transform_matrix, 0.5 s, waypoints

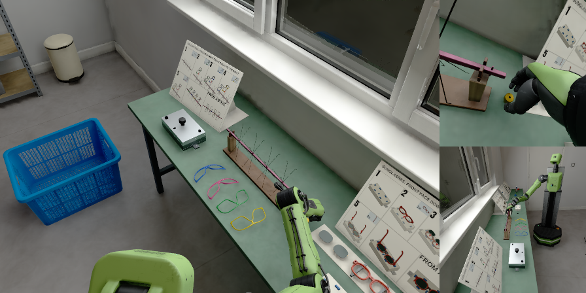R 519 -531 46, 10 1 -99, 7 -100 0, 37, tips 15 21 124, 24 73 125, 7 73 125, -10 40 66. Base. Camera -161 -72 1151, 70 -16 -69, -25 -97 -3
matrix: 0.993 0.065 0.102 0.519 0.065 -0.998 0.009 -0.531 0.102 -0.002 -0.995 0.046; gripper: 0.037; thumb: 0.015 0.021 0.124; index: 0.024 0.073 0.125; middle: 0.007 0.073 0.125; ring: -0.010 0.040 0.066
base: 0.000 0.000 0.000

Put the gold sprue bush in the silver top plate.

matrix: 0.990 0.091 0.104 0.519 0.090 -0.996 0.009 -0.531 0.104 0.001 -0.995 0.036; gripper: 0.027; thumb: 0.016 0.029 0.123; index: 0.024 0.070 0.125; middle: 0.007 0.069 0.125
